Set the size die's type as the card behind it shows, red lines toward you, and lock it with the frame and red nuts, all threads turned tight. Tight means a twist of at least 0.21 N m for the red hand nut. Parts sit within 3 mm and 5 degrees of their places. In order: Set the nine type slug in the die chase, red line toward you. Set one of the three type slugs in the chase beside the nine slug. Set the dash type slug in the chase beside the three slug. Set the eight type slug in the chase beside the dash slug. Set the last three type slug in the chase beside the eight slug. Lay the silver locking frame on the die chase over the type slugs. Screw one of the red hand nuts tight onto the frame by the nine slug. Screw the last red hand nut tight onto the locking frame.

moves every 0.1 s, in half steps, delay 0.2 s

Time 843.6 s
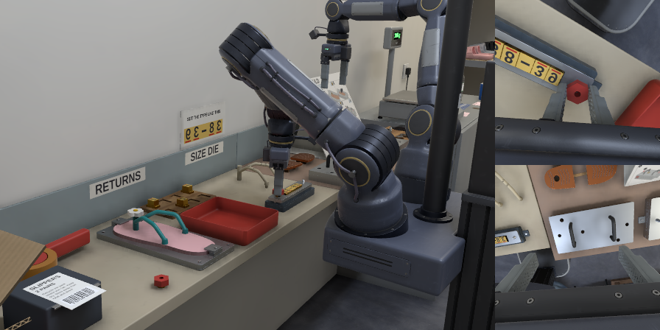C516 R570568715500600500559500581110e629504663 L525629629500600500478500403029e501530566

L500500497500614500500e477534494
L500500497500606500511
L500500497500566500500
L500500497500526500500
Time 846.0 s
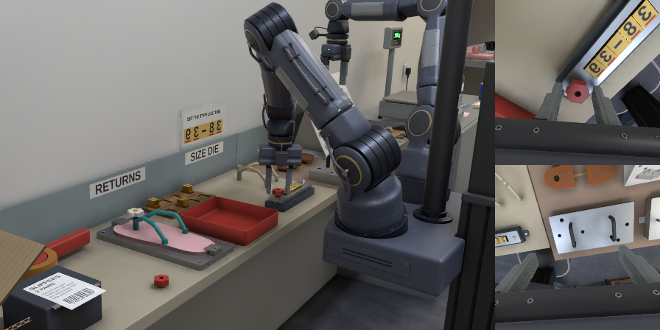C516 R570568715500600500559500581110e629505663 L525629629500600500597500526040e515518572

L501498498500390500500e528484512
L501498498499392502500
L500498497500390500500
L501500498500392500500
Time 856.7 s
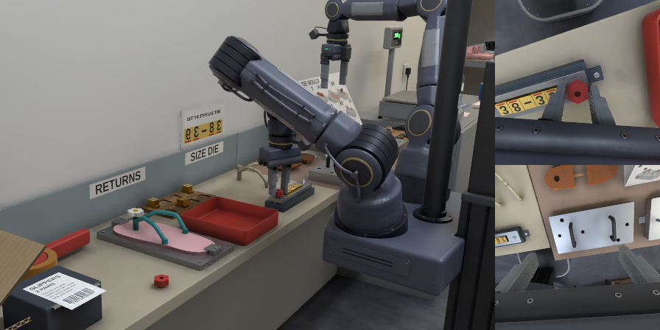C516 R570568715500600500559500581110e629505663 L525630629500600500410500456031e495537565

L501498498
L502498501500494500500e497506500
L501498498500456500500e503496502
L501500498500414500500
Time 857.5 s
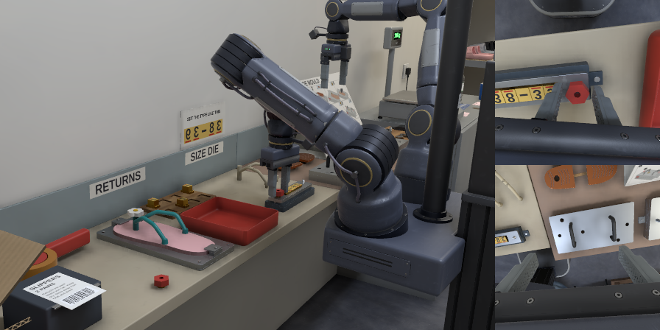C516 R570568715500600500559500581110e629505663 L525630629500600500441500420041e497535565

L501500498500388500500
L501498498500390500500
L501498498500388500500
L501498498500388500500e522478510
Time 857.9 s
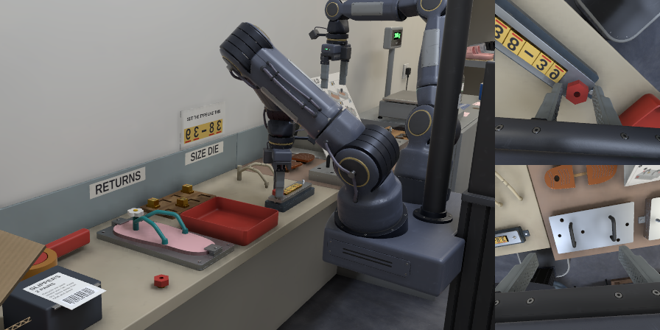C516 R570568715500600500559500581110e629505663 L525630629500600500527500404041e503528567

L500498497500388500500
L500498497500388500500
L501498498500390500500
L501498498500390500500
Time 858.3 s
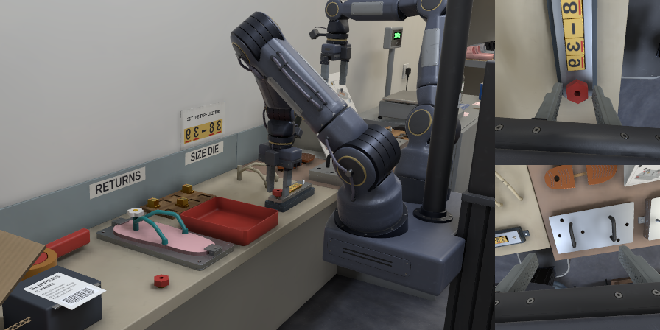C516 R570568715500600500559500581110e629504664 L525630628500600500588500453041e508522569

L501500498500388500500
L501500498500390500500
L501498498500388500500e526486511
L501498498500388500500
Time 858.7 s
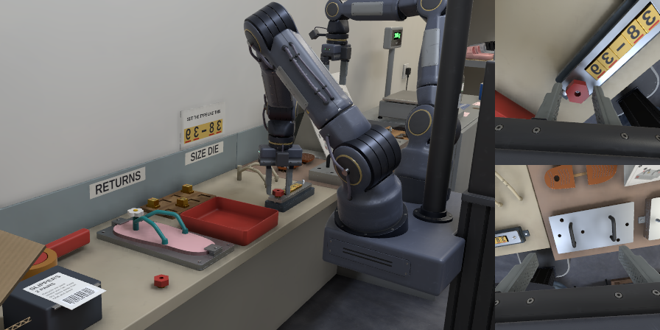C516 R570568715500600500559500581110e629504664 L525630629500600500598500521041e513519571

L500498497500388500500
L501498498500388500500
L501498498500388500500
L501500498500388500500
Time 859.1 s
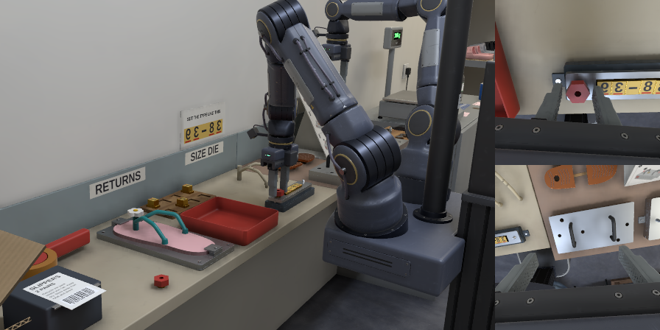C516 R570568715500600500559500581110e629505664 L525630629500600500553500585041e520515574

L500500497500390500500
L501500498500390500500
L501498498500388500500e533490516
L501498498500396500460
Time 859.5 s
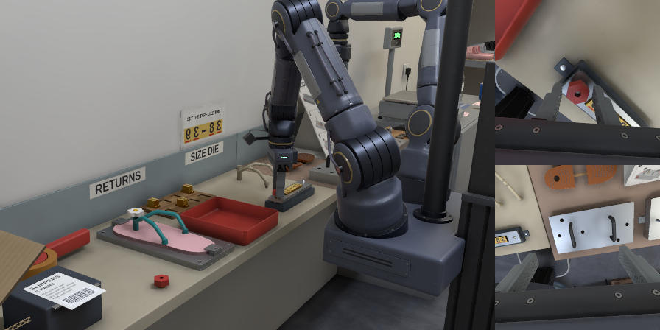C516 R570568715500600500559500581110e629505664 L525630629500600500465500594041e530511578

L500498497500418500500
L500500497500446500500
L500500497500476500500
L501500496500492500500
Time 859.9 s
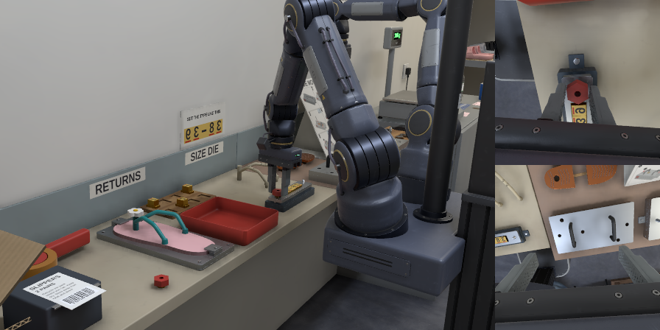C516 R570568715500600500559500581110e629505664 L525630629501600500420500560029e534510580

hold
hold
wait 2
L501500496500544500500
L501500496500590500500
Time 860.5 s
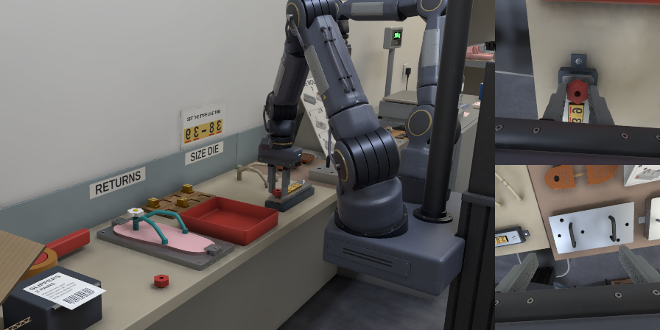C516 R570568715500600500559500581110e629505664 L525630629501600500416500555029e535510581

L501500496500610500500e458512483
L501500496500614500500
L500500497500614500500
L500500497500614500500
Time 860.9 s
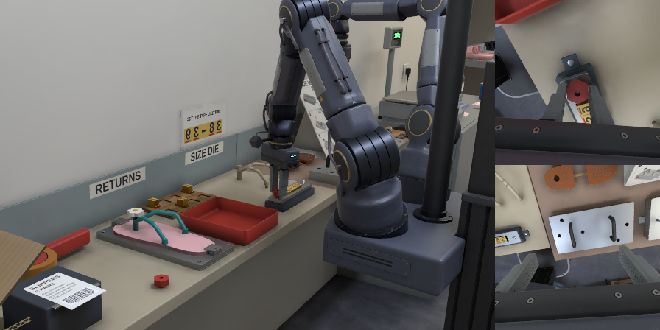C516 R570568715500600500559500581110e629505663 L525630629500600500452500588029e530511578

L500500497500614500500
L500500497500612500500
L500500497501610498500e458520483
L500500497501612498500
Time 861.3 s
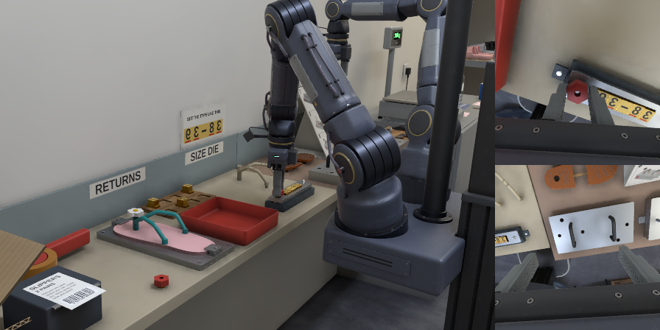C516 R570568715500600500559500581110e629505663 L525630629500600500540500591029e521514575

L500500497501612498500
L501500498501614498500
L501500498501612498500
L502500497501612498500e464526485
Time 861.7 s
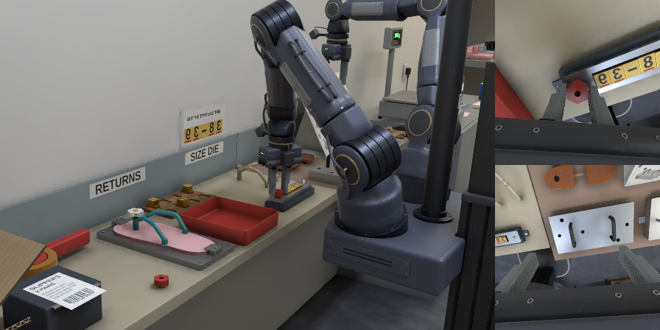C516 R570568715500600500559500581110e629505664 L525630629500600500594500534029e514518572

L502500497501612498500
L501500496501610498500
L502500497501612498500
L501500498500614500500
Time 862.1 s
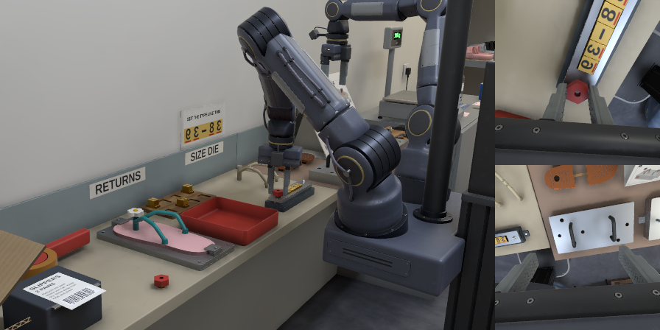C516 R570568715500600500559500581110e629505663 L525630629500600500594500466029e509522570

L501500498500612500500e468532490
L501500498500606500500
L500500497500590500500
L501500496500568500500
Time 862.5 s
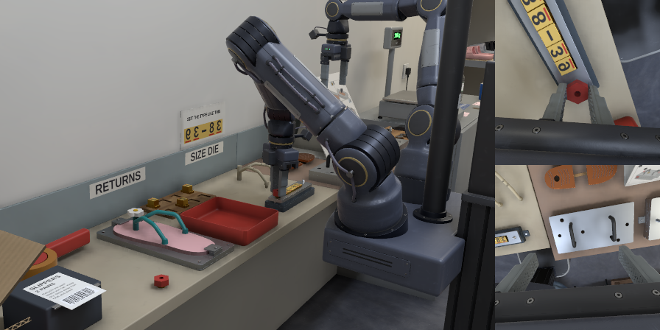C516 R570568715500600500559500581110e629505663 L525630629500600500540500408029e503527568

L501500496500536500500
hold
hold
L501500498500536500500
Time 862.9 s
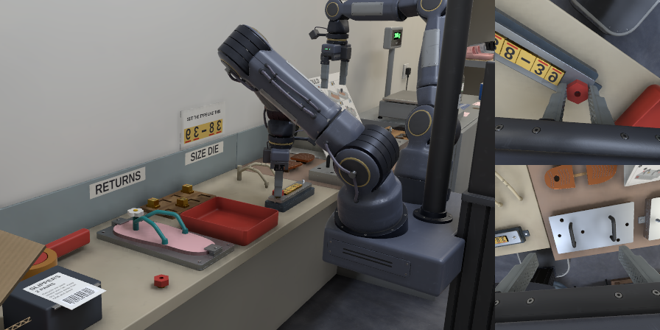C516 R570568715500600500559500581110e629505663 L525630629500600500491500400029e500531566

L501500498500566500500
L501500498500564500500
L501500496500540500500
L501500496500520500500
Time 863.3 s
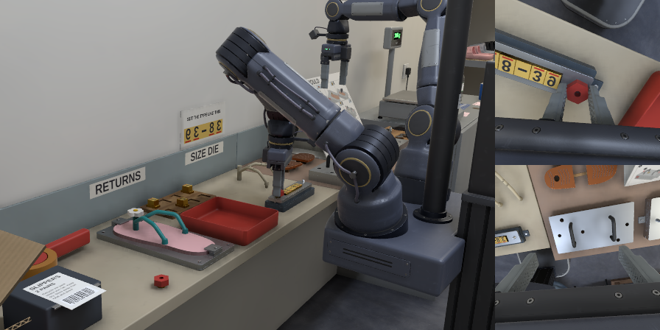C516 R570568715500600500559500581110e629505663 L525630629500600500463500407029e498533566

hold
hold
L502500497500532500500e488516499
L502500497500558500500
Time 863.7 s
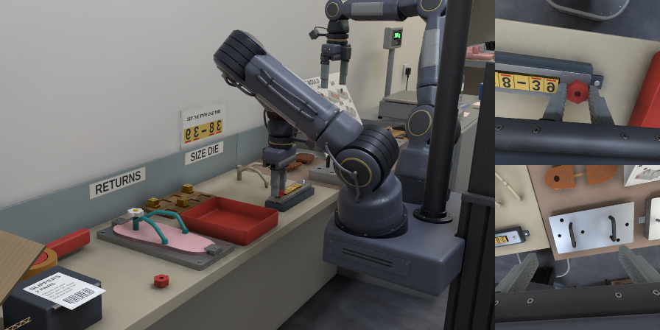C516 R570568715500600500559500581110e629505663 L525630629500600500452500412029e498533565

L502500497500546500500
L500500497500520500500
hold
hold
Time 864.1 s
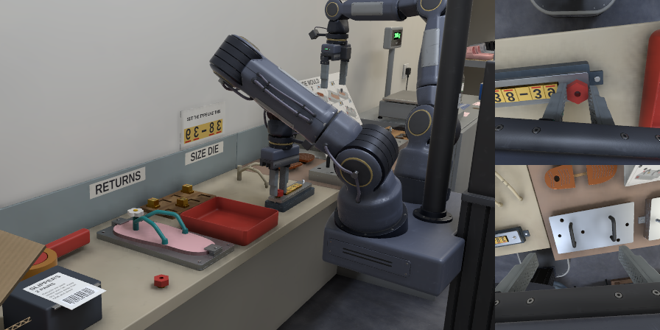C516 R570568715500600500559500581110e629505663 L525630629500600500432500427029e496536565

L500500497500504500514
hold
hold
hold
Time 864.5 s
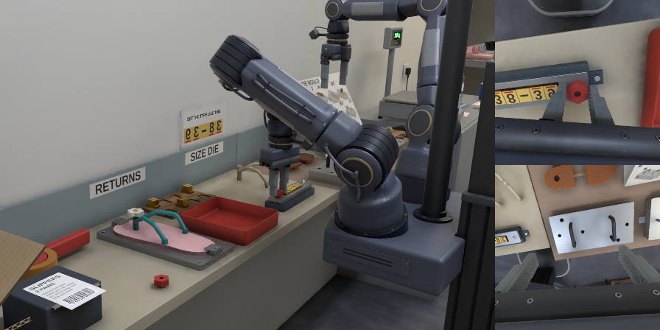C516 R570568715500600500559500581110e629505663 L525630629500600500431500428037e496536565

L501494498500502500500
L502476497
L499456492500496500500
L484450464500476500500
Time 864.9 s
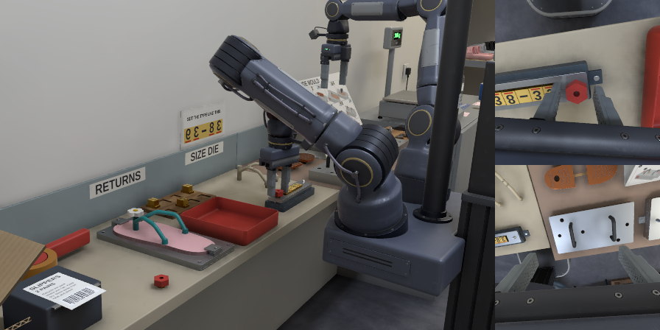C516 R570568715500600500559500581110e629505663 L525628628500600500430500429043e496535564

L465458432500454500500
L450476404500432500500
L447490395500420500500
L445498391500412500500e541458399
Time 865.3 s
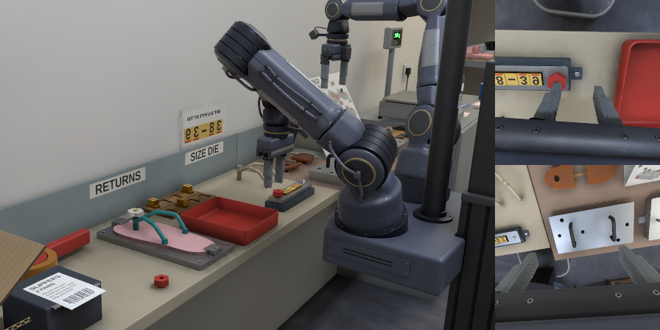C516 R570568715500600500559500581110e629505663 L520620619500600500447500415043e499528554

L445500391498410499500
L445500391498410499500
L446500392500410500500
L446500392499410502500
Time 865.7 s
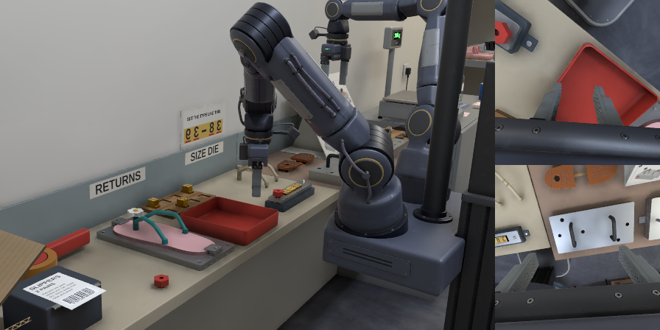C516 R570568715500600500559500581110e629505664 L508620597501600500509500400043e507519533

L443498389497410500500
L445498393500412500500
L443498389500410500500
L445500393500412500500
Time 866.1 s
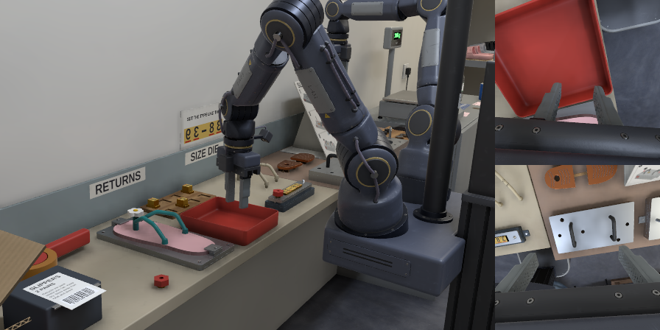C516 R570568715500600500559500581110e629505664 L495620571500600500574500433043e524510520

L444500392498410499500
L445500391497412500500
L445498391497412500500
L445498393499412502500
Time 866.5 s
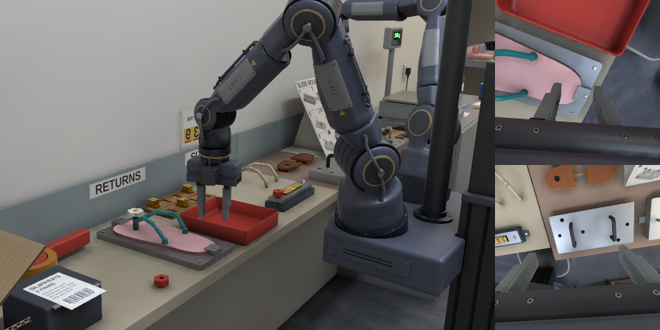C516 R570568715500600500559500581110e629505664 L484620552501600501599499483043e529508517

L445500393500412500500
L447502395500412500500e483518479
L446506392500412500500e476524476
L455526407499426502500e466530476
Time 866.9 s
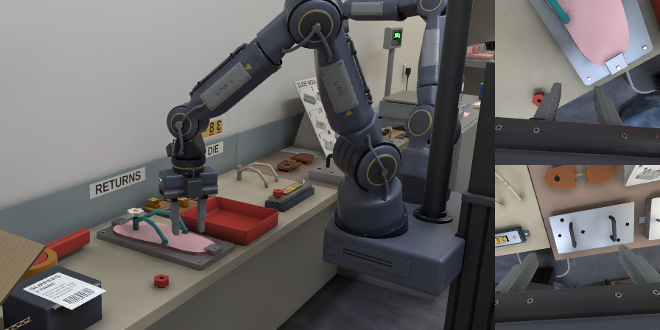C516 R570568715500600500559500581110e629505664 L472620529501600501589499546043e529509515

L464546426497442500500
L480552459499468502500
L491542484499488502500
L500522497
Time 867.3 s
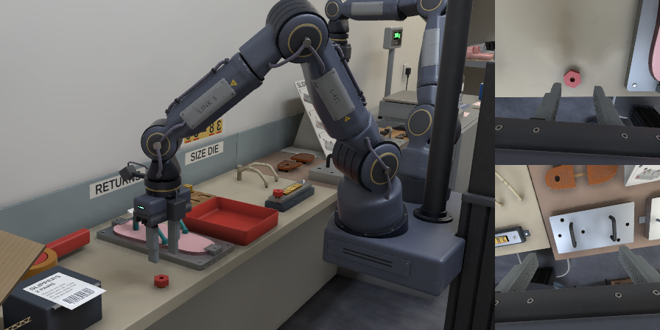C516 R570568715500600500559500581110e629504664 L463628511500600500555499583043e521517509

L502508501500500500500
hold
hold
hold
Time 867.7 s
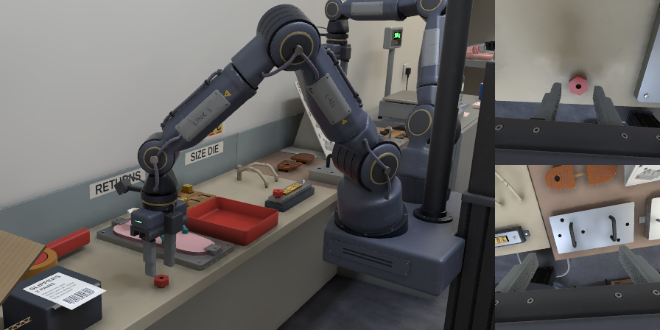C516 R570568715500600500559500581110e629504664 L463632511500600500554500584043e519519508

hold
hold
L503498502
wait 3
L503510500
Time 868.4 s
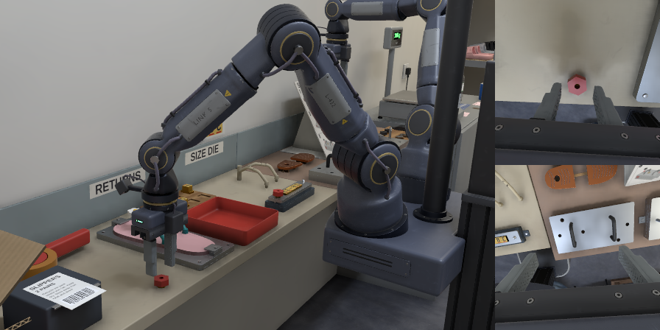C516 R570568715500600500559500581110e629504664 L463632511500600500554500584043e519518509

L503520500
L504526498
L504522498
L503518500499500502500
L503510500
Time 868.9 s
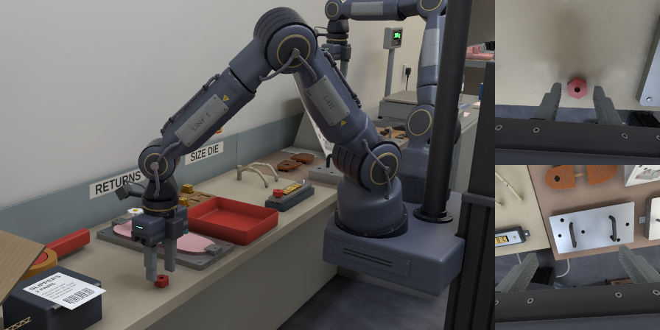C516 R570568715500600500559500581110e629504664 L463636511500600500554500584043e517521508

L503504500
hold
hold
L500498500500500500460
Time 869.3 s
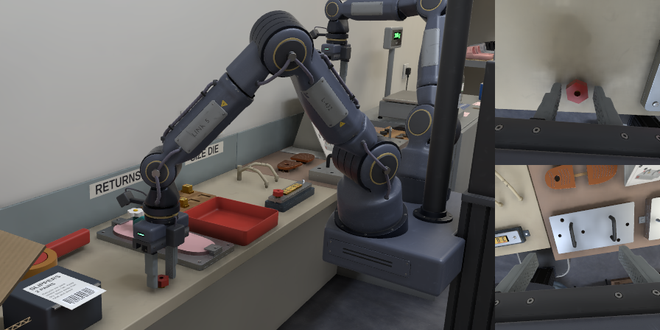C516 R570568715500600500559500581110e629504664 L463638511500600500554500584043e516521508

L500498500500500500460
L500498500500500500460
L503498500500500500465
hold
hold
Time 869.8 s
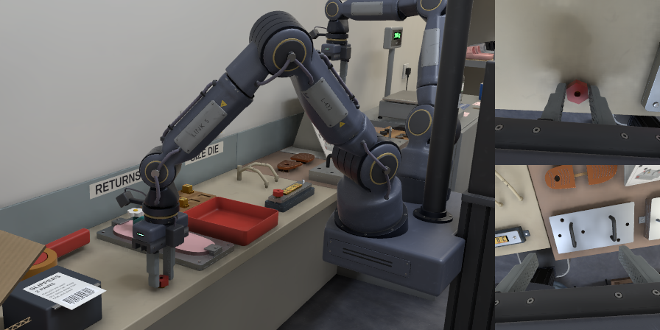C516 R570568715500600500559500581110e629504664 L463638511500600500554500584031e516521508

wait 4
L502480501
L502456501500498500500
L506428509500496500500
L512412521500492500500
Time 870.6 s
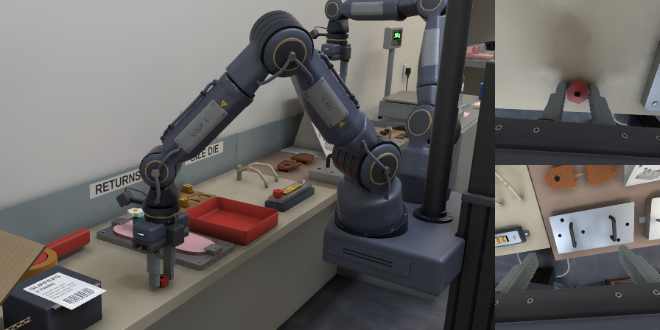C516 R570568715500600500559500581110e629504664 L463637511500600500554500584031e517521508

L529422549500486500500
L545446578500480500500
L554474597500476500500
L557490601501476498500
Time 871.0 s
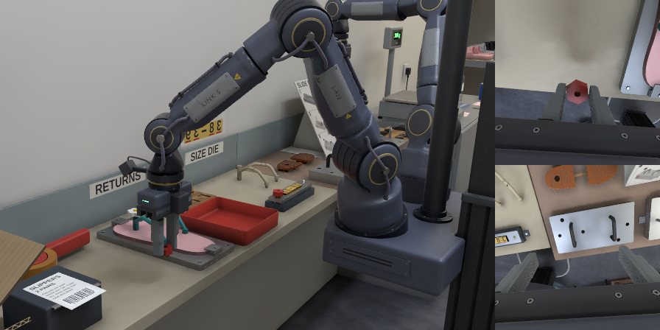C516 R570568715500600500559500581110e629504664 L467620518500600500547501588031e528510514

L557498603501476498500
L557500603502476501500
L555500602502476501500
L557500603501474498500
